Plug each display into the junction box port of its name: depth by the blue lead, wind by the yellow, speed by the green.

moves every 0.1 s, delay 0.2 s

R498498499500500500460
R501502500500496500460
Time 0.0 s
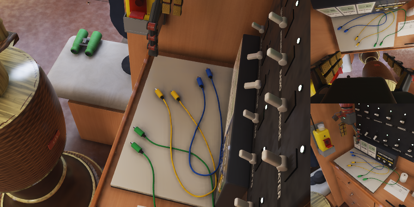C553 R503617385500600501469501405132e406508383

R505507502500489499460
R509515504500481498500
R511520505500475498500
R514524507500470498460
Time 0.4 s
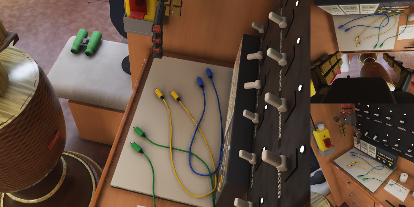C553 R504619385500600501480501402131e407509383

R516527508500466497460
R518530508501464497460
R519533508502462497460
R520534509502462497460
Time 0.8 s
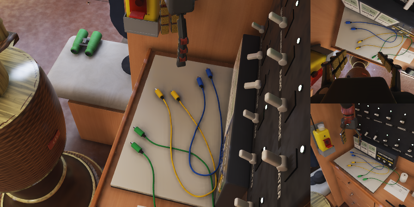C553 R511631389503600501525500403100e415512384

R520536510502462497460
R520536511502461497460
R520535510503461497460
R519534510503462497467
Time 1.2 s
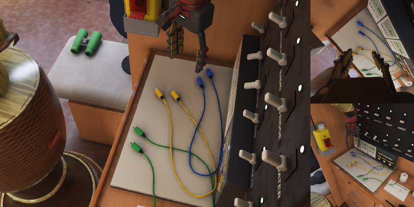C553 R520646393504600506572501431063e428518384

R517533510503463498500
R516531510503466498500
R514528509503469499500
R511525508503473499500
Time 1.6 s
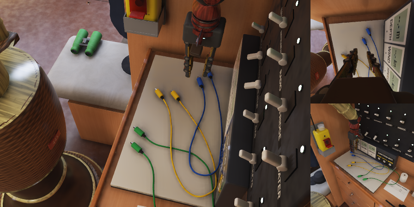C553 R529660397501599511598501479027e443527385

R508521508502478499500
R504515507501486499500
R500509506501494499500
R498504503
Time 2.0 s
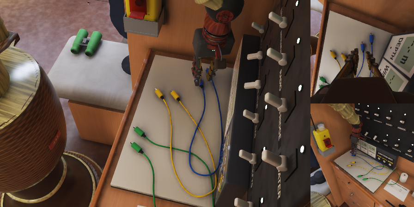C553 R534671401497599514599501515026e453536386

R498501501
hold
hold
hold
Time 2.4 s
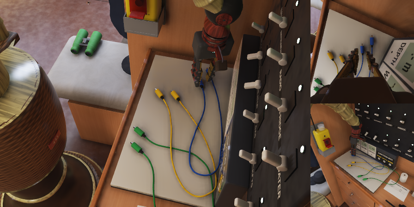C553 R534673402498599515598500517026e455538387

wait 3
R498496499
R497496499
hold
hold
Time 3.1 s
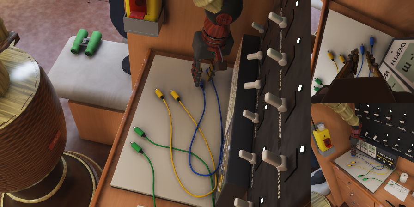C553 R534673402498599515598500517026e455538387

hold
R499502500500499500500
R499506501
R499510501500499500500
R499511500500499500500
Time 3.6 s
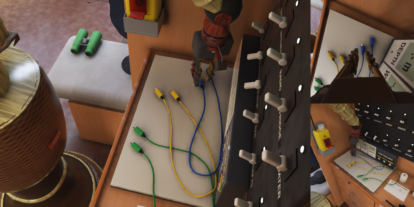C553 R534673402498599515598500518026e455538387

R499511500
R499509499500500500474
R499505499
R499502499
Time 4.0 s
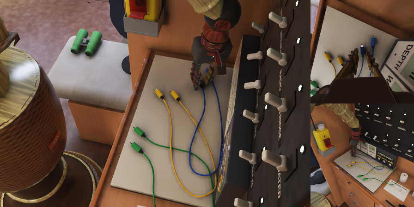C553 R534679403497599515598500519026e457541387

hold
hold
hold
hold
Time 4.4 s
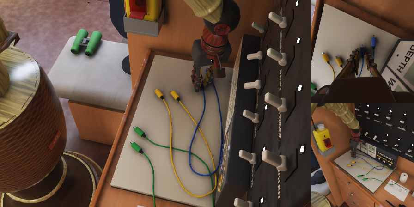C553 R534681403497599514598500519015e458542388

R498494500
R498490500
R499485499
R499482498500501500500
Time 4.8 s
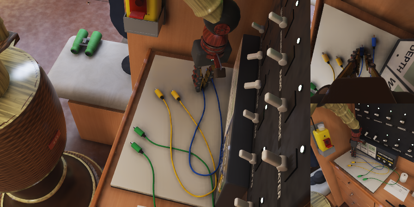C553 R534681403497599514598500519014e458542388

R498479494500506500500
R497477490500513500500
R495477481500521501500
R493479474499526501500
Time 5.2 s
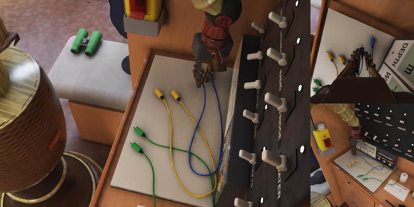C553 R534675402497599514598500518014e455538387

R492483466499531501500
R492487461499534500500
R491491455500537500500
R490493453500538500500
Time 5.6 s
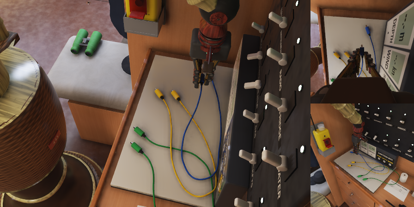C553 R532666392502599514598501480014e448532382

R489495451500538500500
R489498450499538500500
R490500450499539500500
R491503451499539500500
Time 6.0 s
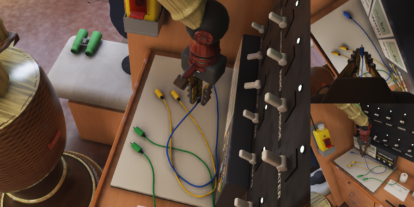C553 R528664373509599512573502432014e442528375

R492504453499537500500
R492506456499536500500
R493507462499533499500
R495509468499529499500
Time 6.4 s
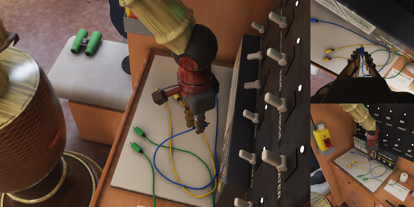C553 R524665353514599505526502403014e439527368

R498510475498523499500
R501510482498518500500
R505507490499510500500
R507502496
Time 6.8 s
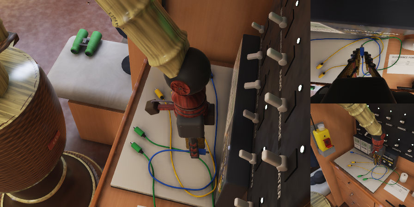C553 R522669339515599499484501401014e440528363

R506499498
R504499499500500499500
R502499499
hold
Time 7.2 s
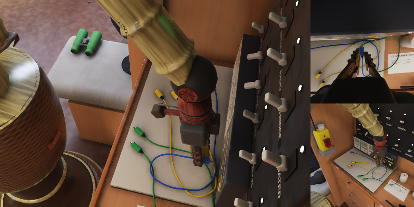C553 R525671336515599496475500403014e443531362

hold
hold
R498499498
R498499496
R499500496
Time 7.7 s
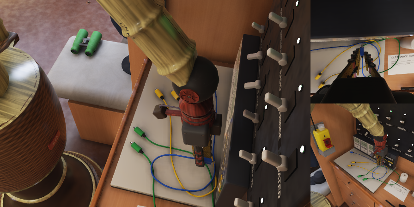C553 R526672336515599496475500403014e443531362

R502499497
R504499498
R505498498
R504498498
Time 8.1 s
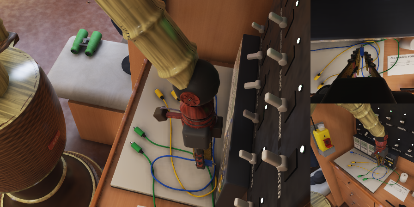C553 R526672334515599496475500403014e443531361

R504498498
R504499498
R504499498
R504498498
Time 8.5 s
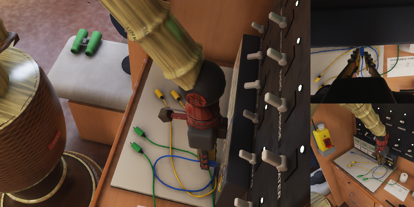C553 R529672334515599496475500403014e445532361

R504496498
R505496498
R507496498
R508495497
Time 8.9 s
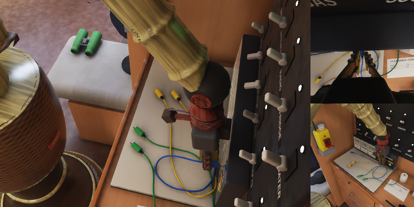C553 R530672333514599497475500403014e446533360

R509495497499500498500
R511496496
R512496496
R509496497
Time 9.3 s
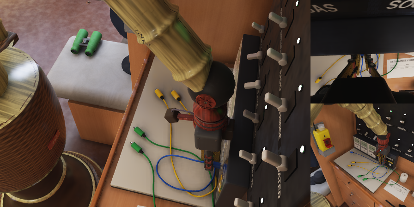C553 R531672333513599497475500403014e448534360

R509495497
hold
hold
R505496498
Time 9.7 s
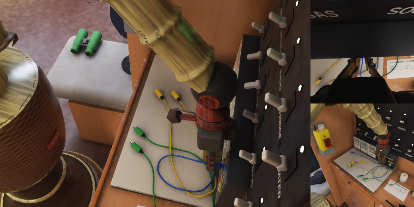C553 R532672333513599497475500403014e449535360

R501496499
R499497499
R497497500
hold
hold
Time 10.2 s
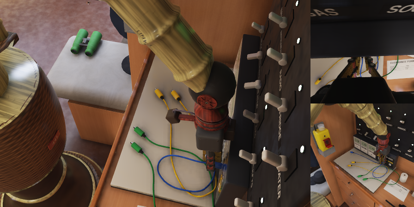C553 R532672333514599496475500403013e448534360

hold
hold
R498497500500500500512
hold
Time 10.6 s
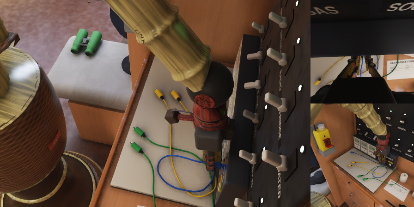C553 R532672333515599496475500403014e447534360

hold
hold
hold
hold
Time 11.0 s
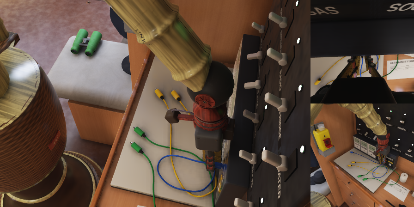C553 R532672333515599496475500403016e447534360

R499499499
hold
R498496499
R497492500
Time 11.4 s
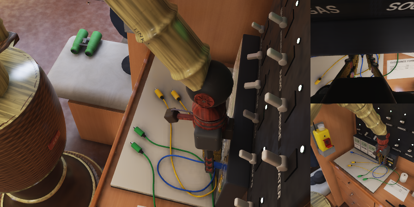C553 R532672333515599496475500403026e447534360

R495488500
R493484501
R493482506500497500500
R495483514500491500500
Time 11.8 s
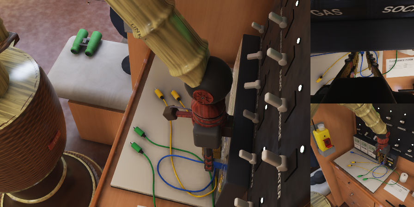C553 R531669333515599496475500403026e445532361

R497487524500484500500
R500489531500479501500
R503491538501474501500
R505493543501470501500
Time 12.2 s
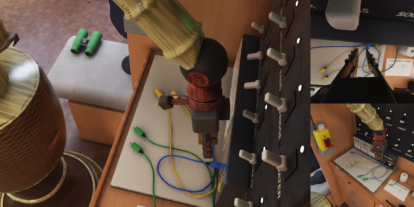C553 R529663341516599498491499400026e441528364

R506495547500466501500
R507497550500464500500
R507499553501463500500
R507501553501462501500
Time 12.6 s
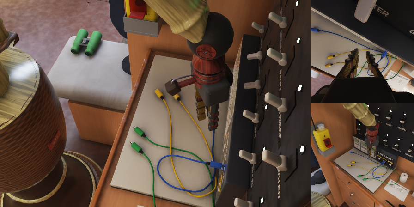C553 R532661359514599504535499406026e441527370

R508503553501461501500
R509505552501462500500
R508507550501463500500
R507508548501465500500
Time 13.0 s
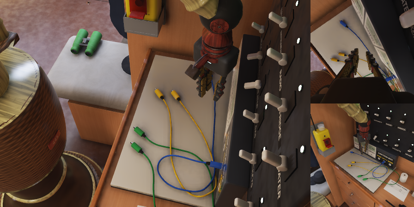C553 R536662382508599510579500439026e446530378

R507511543501468500500
R506513538501471500500
R505515531501476499500
R503516524502481499500
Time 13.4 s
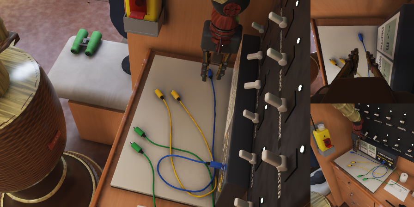C553 R540667401502599513599500484026e453535386

R501514516502487500500
R500509509
R499504504
hold
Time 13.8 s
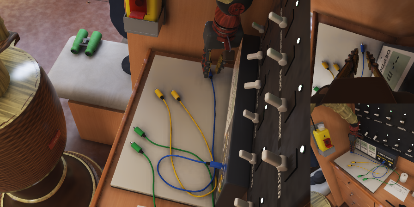C553 R542674411498599515600501509026e459542391

R498499500
hold
hold
hold
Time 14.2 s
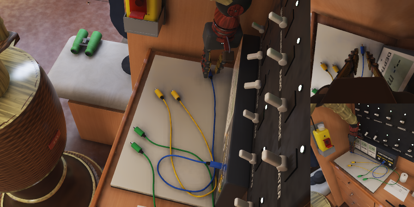C553 R542675412498599515600500508026e460543392

R499501500
R499505500
R499508500
R499509500
R499508500
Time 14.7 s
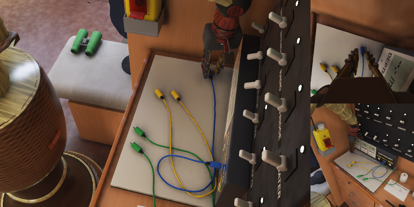C553 R542675412498599515600500508026e460543392

R499507500500500499474
R499504500
hold
R498500499
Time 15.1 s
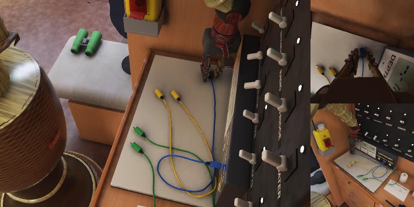C553 R542680412499599515600500508026e462546392

hold
hold
hold
hold
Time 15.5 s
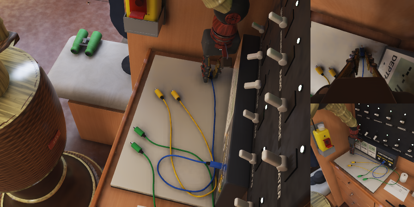C553 R542681412499599515600500508016e462546392

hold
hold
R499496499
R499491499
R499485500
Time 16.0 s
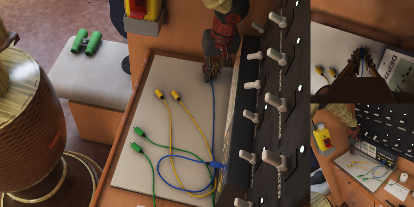C553 R542681412499599515600500508013e462546392

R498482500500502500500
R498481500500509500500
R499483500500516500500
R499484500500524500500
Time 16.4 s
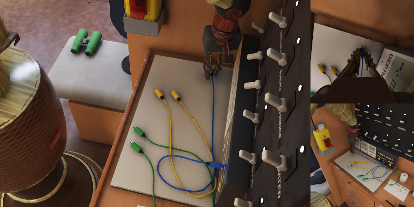C553 R542676412499599515600500507014e460543392

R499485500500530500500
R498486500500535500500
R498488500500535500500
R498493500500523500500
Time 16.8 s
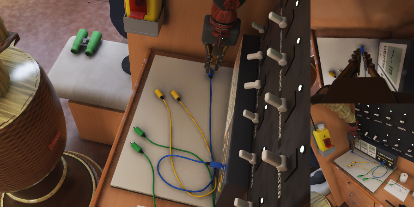C553 R542671412503599515598500481010e456539392

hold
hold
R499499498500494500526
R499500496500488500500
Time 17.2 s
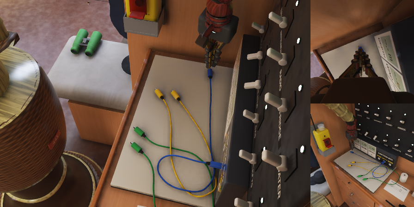C553 R542668413508599512583500445000e453536392

R499502495500482500500
R500504494500479500500
R500504495500478500500
R500504496500479500500
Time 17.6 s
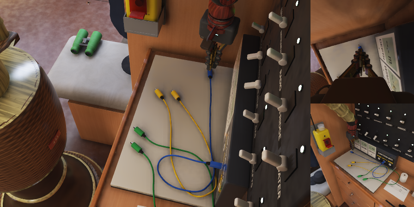C553 R542669411506599513591500458000e454537392

R499505497500481500500
R499506499500484500500
R499505501500491499500
R499505503
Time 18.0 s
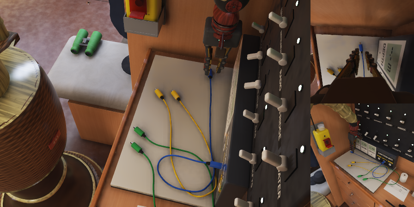C553 R543671410502599514599500487025e457540391

hold
R499500501
R499499500
hold
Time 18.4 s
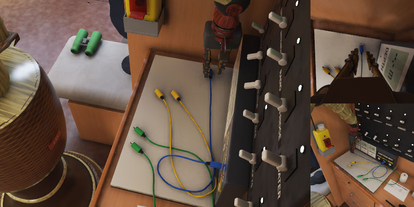C553 R543674411501599514600500495026e459542391

hold
hold
R497501501
R497505502
R497509502
